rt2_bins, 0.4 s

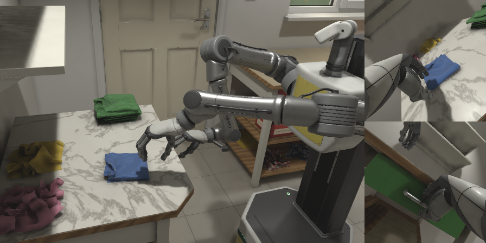R 641 -101 720, 72 0 -70, 70 0 72, 32, tips 15 26 134, 25 75 136, 6 75 135, -11 75 132. L 775 99 877, 17 -5 -98, -96 23 -18, 41, tips 14 -22 134, 25 -80 136, 7 -80 136, -12 -80 131. Base. Camera 979 899 1457, -30 -82 -49, -95 32 5

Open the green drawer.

0 133 128 123 128 128 128 176 128 128 128 128 128 128 128 128 128 128 128 128 128 128 128 128 128 128 153 128 128 128 128 128 128 128 128 128 128 128 128 128 128 128
